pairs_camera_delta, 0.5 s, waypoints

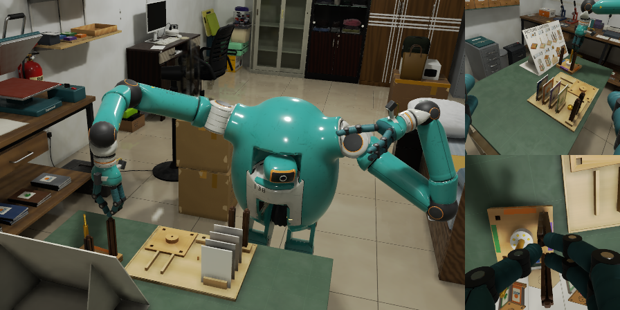R -358 159 1317, -4 91 40, 93 18 -33, 1, tips 0 -9 146, 12 9 147, -12 9 147. L 342 -34 1250, -91 36 -20, -35 -41 84, 126, tips 0 75 145, 12 -74 147, -12 -74 147. Base. Camera 873, 4 -91 -40

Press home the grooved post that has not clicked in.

R: position x=+0 y=+6 z=+1 grip=-1 thumb thumb_x=+0 thumb_y=+30 thumb_z=-18 index index_x=+0 index_y=-25 index_z=-12 middle middle_x=+0 middle_y=-25 middle_z=-13 | L: position x=+0 y=+0 z=-1 rotation rx=-0.2 ry=-0.2 rz=+0.1 | base forward=+0 left=+1 turn_left=+0.0
